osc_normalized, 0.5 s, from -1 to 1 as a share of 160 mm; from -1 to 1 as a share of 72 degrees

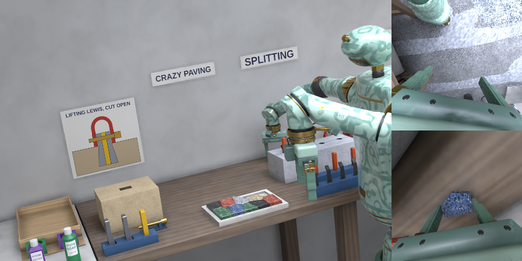R 334 -716 826, 0 0 -100, 98 -18 0, 68. L 416 422 1108, 0 0 -100, 0 100 0, 110. Base. Camera 646 1672 1608, 2 -97 -25, -99 2 -14

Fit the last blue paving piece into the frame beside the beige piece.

[0.075, 0.098, 0.232, -0.004, 0.004, -0.032, -0.06, 0.000, 0.000, 0.000, 0.000, 0.000, 0.000, -1.00, 0.000, 0.000, 0.000]
